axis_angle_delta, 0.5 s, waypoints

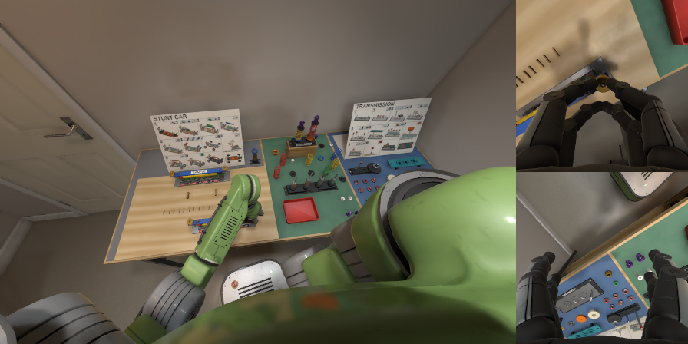R 112 -566 178, 0 0 -100, 68 73 0, 126, tips 18 -74 147, 18 74 147, -18 74 147, -18 -74 147. L 334 -57 104, 1 -1 -100, -68 -73 0, 9, tips 20 12 145, 18 -13 146, -18 -4 145, -18 5 145. Base. Camera 99 -23 799, 52 -16 -84, -29 -96 0

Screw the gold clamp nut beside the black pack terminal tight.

right position: 0.0 0.0 0.0
left position: -0.2 -0.1 -0.1; rotation: 0.60 0.63 -0.49 0.9; gripper: 2.9; thumb: -0.2 1.1 0.2; index: 0.0 -1.0 0.1; middle: 0.0 -1.7 0.1; ring: 0.0 1.6 0.1
base: 0.0 0.1 0.0
